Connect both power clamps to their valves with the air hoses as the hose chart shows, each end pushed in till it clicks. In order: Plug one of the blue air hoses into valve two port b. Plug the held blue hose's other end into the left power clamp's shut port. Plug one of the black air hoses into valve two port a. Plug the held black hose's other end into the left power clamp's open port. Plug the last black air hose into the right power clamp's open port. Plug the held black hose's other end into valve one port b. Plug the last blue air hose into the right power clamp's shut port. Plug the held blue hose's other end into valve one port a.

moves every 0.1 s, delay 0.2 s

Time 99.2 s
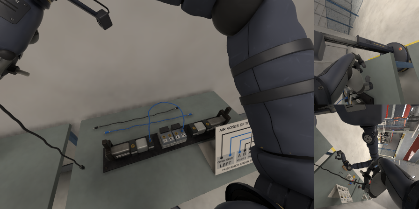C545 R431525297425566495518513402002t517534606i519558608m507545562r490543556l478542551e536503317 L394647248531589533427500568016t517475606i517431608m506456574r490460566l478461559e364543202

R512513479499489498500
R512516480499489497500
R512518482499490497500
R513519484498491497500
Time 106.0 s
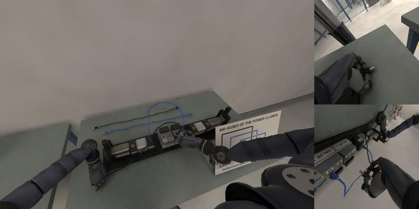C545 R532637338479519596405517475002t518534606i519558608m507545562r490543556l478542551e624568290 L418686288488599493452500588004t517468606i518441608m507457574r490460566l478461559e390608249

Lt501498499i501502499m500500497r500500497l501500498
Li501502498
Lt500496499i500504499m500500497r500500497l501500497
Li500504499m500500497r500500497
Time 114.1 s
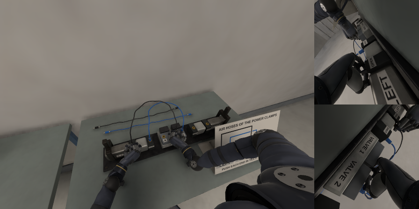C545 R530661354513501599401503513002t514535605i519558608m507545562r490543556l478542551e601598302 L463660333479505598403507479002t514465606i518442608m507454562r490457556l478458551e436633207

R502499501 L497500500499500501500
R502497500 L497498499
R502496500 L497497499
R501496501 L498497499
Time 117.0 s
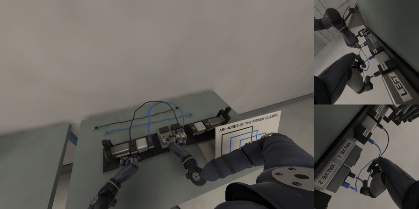C545 R527646337525512596404490526016t518525606i517568607m507544574r490540566l479539560e604597297 L462656307493521597400503492016t517475606i517431607m507456574r490460566l479461559e410620190

R482468517490512519500 L473506464484513500500
R481468522488512519500 L469504463483512500500
R480469526487512520500 L466502461482512500500
R479472531485512520500e480498519 L465499459482512501500
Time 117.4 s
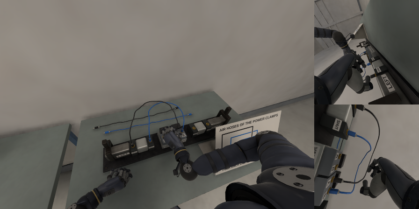C545 R521635342534531589414472543016t518525606i517568607m507544574r490540566l479539560e600598302 L453659293509541591400503508016t517475606i517431607m507456574r490460566l479461559e383600193

R478475536484512520500e477496521 L464497458482511501500
R477478538483511519500e476495521 L465494457482510501500
R478480538481511519500e476494520 L466491457482509501500
R480480536480510518500e476493519 L468489457483508501500
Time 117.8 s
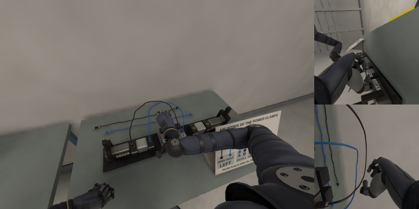C545 R510623358535564568437462568016t518525606i517568607m507544574r490540566l479539560e590597310 L436659271523566571403507525016t517475606i517431607m507456574r490460566l479461559e369574197

R481480534480510518500e477492517 L470488459484506501500
R483481530480509517500 L474486462486504501500
R485482527480509516500 L477485464487503501500
R488484523481508515500 L481484467489502502500
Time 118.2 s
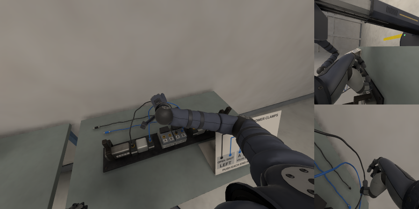C545 R502617371524587544456470585016t518525606i517568607m507544574r490540566l479539560e580594318 L425655255528580553406512531016t517475606i517431607m507456574r490460566l479461559e364550204

R490485519482508514500 L484484471492501502500
R493488514485506511500 L488485476494500502500
R495491509489505508500 L492488482495500502500
R498495504494503504500 L497493490
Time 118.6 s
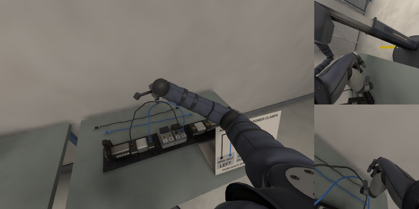C545 R496610379508599515472488595016t518525606i517568607m507544574r490540566l479539560e571591322 L416648240526588540406514531016t517475606i517431607m507456574r490460566l479461559e365533210

R499498501 L499498497
hold
hold
L500500500
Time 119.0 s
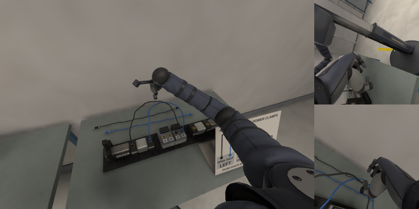C545 R495609381503600507476494597016t518525606i517568607m507544574r490540566l479539560e569590323 L415646237525589537406514531016t517475606i517431607m507456574r490460566l479461559e365530211

hold
R501500500
R502501500
hold
hold
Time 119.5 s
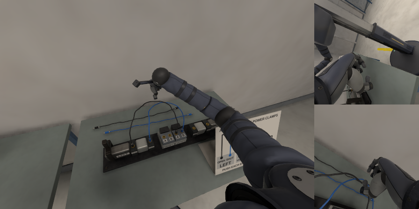C545 R495609381503600507476494597016t518525606i517568607m507544574r490540566l479539560e570590323 L415646237525589537406514531016t517475606i517431607m507456574r490460566l479461559e365530211

hold
B501500503
B503500512
B505500525
R498500501 B508500539
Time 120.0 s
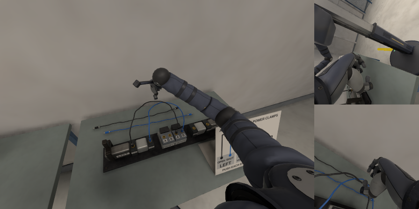C545 R495609381503600507476494597016t518525606i517568607m507544574r490540566l479539560e569590324 L415646237525589537406514531016t517475606i517431607m507456574r490460566l479461559e365530210

L499500499 B511501551
R497500500 L499500499500499500500 B514501560
B515501566
R499500500 B516501571
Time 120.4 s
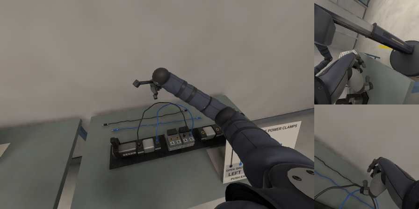C545 R495609381503600507476494597016t518525606i517568607m507544574r490540566l479539560e566590326 L415646236525589537406514530016t517475606i517431607m507456574r490460566l479461559e365530208

L500500499 B517501575
B517501575
B516501572
B515501567
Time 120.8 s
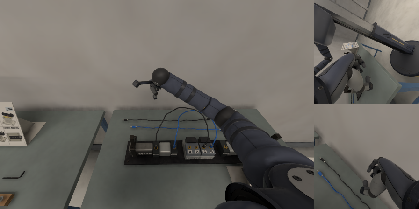C545 R495609381503600507476494597016t518525606i517568607m507544574r490540566l479539560e566590326 L415646236525589537406514530016t517475606i517431607m507456574r490460566l479461559e365530207

B514501560
L501500500 B512501551
B509501540
R502499500 B506500527
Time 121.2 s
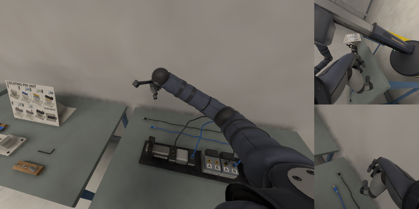C545 R495609381503600507476494597016t518525606i517568607m507544574r490540566l479539560e570590323 L415646236525589537406514530016t517475606i517431607m507456574r490460566l479461559e366530210

L501499500 B503500513
R503499499 L501499501500501500500
R503500499
hold
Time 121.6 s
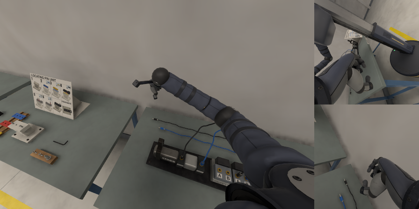C545 R495609381503600507476494597016t518525606i517568607m507544574r490540566l479539560e570590323 L415646237525589537406514530016t517475606i517431607m507456574r490460566l479461559e366530211

hold
hold
R500509502500502501500
R501518505499505502500
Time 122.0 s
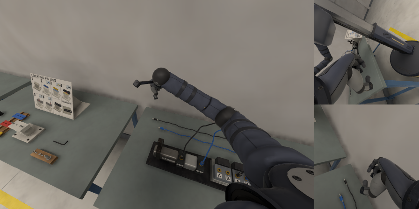C545 R495609381503600507476494597016t518525606i517568607m507544574r490540566l479539560e570590323 L415646237525589537406514531016t517475606i517431607m507456574r490460566l479461559e365530211

R501527507498507502500
R501534508498508502500
R501540509499509503500
R501543509499511504500
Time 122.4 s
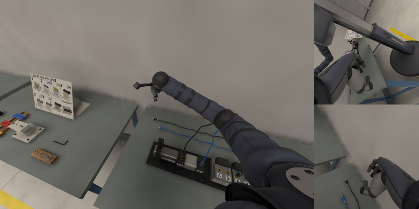C545 R496618383501600505484496599016t518525606i517568607m507544574r490540566l479539560e568595321 L415646237525589537406514531016t517475606i517431607m507456574r490460566l479461559e365530211

R502546508499512504500
R503548508499512504500e493515490
R504549508499512504500e492514491
R504548508500512504500e490514490
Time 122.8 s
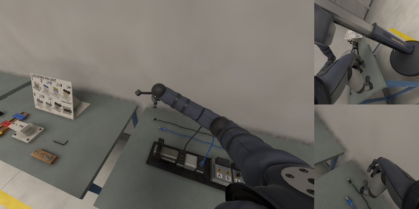C545 R496637387496600503500497600016t518525606i517568607m507544574r490540566l479539560e565602316 L415646237525589537406514531016t517475606i517431607m507456574r490460566l479461559e365530211

R504546505500511504500
R504543504500511503500
R504538504500510503500
R504533503500509503500
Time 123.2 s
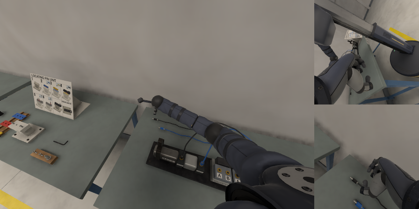C545 R498658390491600502518499598016t518525606i517568607m507544574r490540566l479539560e560608312 L415646237525589537406514531016t517475606i517431607m507456574r490460566l479461559e365530211

R504527502501507503500
R503521500501505502500
R501510500
R500502500500501500500
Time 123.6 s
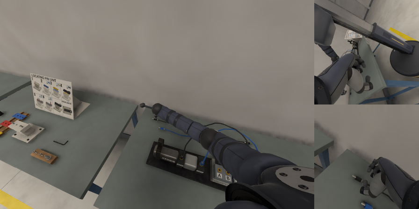C545 R499673391487599504530500595016t518525606i517568607m507544574r490540566l479539560e556611309 L415646237525589537406514531016t517475606i517431607m507456574r490460566l479461559e365530211

hold
hold
hold
hold
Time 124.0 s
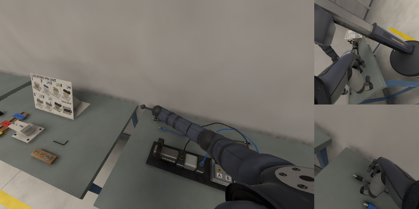C545 R499673391487599504531500595016t518525606i517568607m507544574r490540566l479539560e555611309 L415646237525589537406514531016t517475606i517431607m507456574r490460566l479461559e365530211

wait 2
R499499500
hold
R500500500
hold
R500504501
R498511502
R496518502500499500500
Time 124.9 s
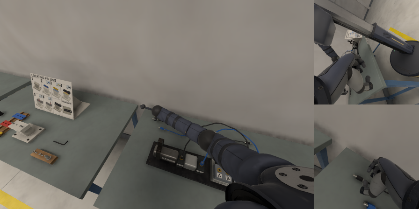C545 R499674391487599504531500595016t518525606i517568607m507544574r490540566l479539560e555611309 L415646237525589537406514531016t517475606i517431607m507456574r490460566l479461559e365530211

R496522502
R498522502
R498517500
R500512500
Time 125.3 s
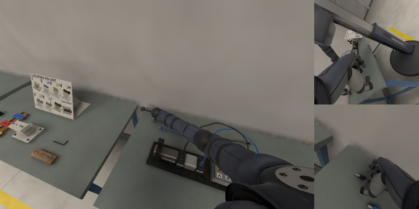C545 R498682392487599504530500595016t518525606i517568607m507544574r490540566l479539560e549612309 L415646237525589537406514531016t517475606i517431607m507456574r490460566l479461559e365530211

R500508500
hold
R500501500
Rt500504500i500496500
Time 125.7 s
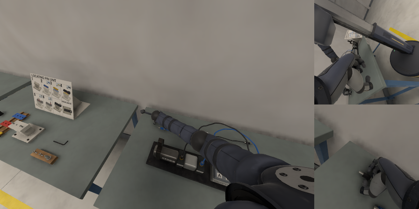C545 R497686392487599504530500595016t517525606i517568607m507544574r490540566l479539560e546612309 L415646237525589537406514531016t517475606i517431607m507456574r490460566l479461559e365530211

Rt500505500
Ri500495500
Ri500495500
hold
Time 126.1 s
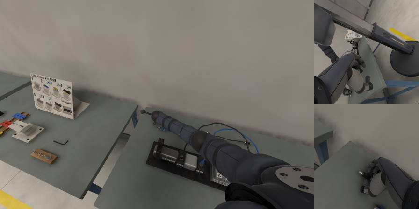C545 R497686392487599504530500595009t517530606i518564607m507544574r490540566l479539560e546612309 L415646237525589537406514531016t517475606i517431607m507456574r490460566l479461559e365530211

Rt500502500i500496500
Rt500503500i501496500
Rt500501500i500500501
Ri500499499m500500499l500500499
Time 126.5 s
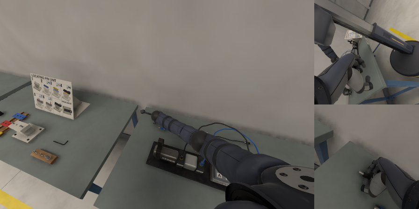C545 R497686392487599504530500595006t517531606i518560608m507544574r490540566l479539560e546612309 L415646237525589537406514531016t517475606i517431607m507456574r490460566l479461559e365530211

Rt500503498i500496498m500500497r500500497l500500497
R500497500t501509496i502491495
R500491500t502514493i503486492m500500497r500500497l501501497
R500481500501499500500t502514493m500500497r500500497l501501498e513498503
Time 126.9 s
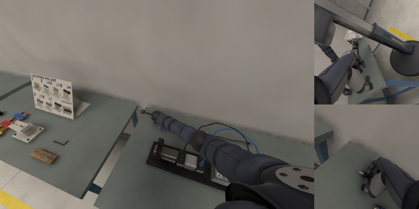C545 R497685392487599504530500595004t518533606i519558606m507544571r490540563l478539557e547612309 L415646237525589537406514531016t517475606i517431607m507456574r490460566l479461559e365530211

R500471500502499499500t502516492i502486494m500500497l501501498e516497504
R498461501504498497500m500500497r500500497l500500498e515496505
R495454501506497495500i502486493m500500497l500500498e513495506
R494449501508496494500t502516491i502486492m500500497r500501497l500500498e513493507
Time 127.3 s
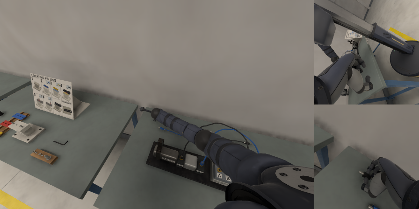C545 R497674392489599507529496596002t518533606i520558607m507544568r490540560l479540555e553611310 L415646237525589537406514531016t517475606i517431607m507456574r490460566l479461559e365530211

R494446500510495493500
R495444500512494492500m500500497r500501498l500501498
R495444500513493492500
R494445499514492492500e510488509
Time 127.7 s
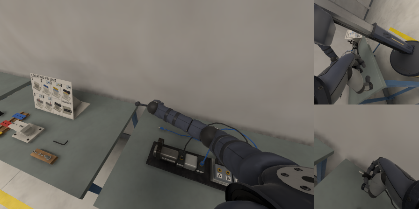C545 R495650393498598522520479596002t518533606i518558607m507544565r490541558l478541552e559607313 L415646237525589537406514531016t517475606i517431607m507456574r490460566l479461559e365530211

R495445499515492492500m500501499r500501499e511486510
R495445498516491492500e512486509
R496445498517489491500e514486509
R496445498518488492500r500502499e516485508
